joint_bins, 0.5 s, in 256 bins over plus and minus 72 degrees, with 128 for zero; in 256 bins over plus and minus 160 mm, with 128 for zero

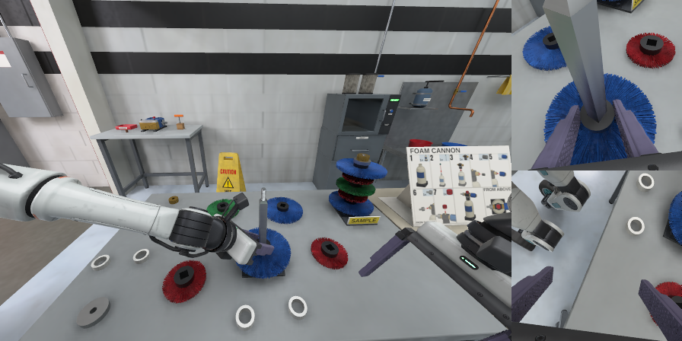R joints 130 74 -125 123 -63 72 -71, 357 -233 102, 0 39 -92, 92 37 16, 128. L joints 109 35 -120 119 -131 38 68, 517 25 63, 54 -45 -71, -64 -77 0, 49. Torso joints 228. Base. Camera 162 8 469, 90 8 -43, 9 -100 0

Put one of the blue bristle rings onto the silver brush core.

128 128 128 128 128 128 128 175 127 128 128 128 127 127 128 156 128 128 128 128
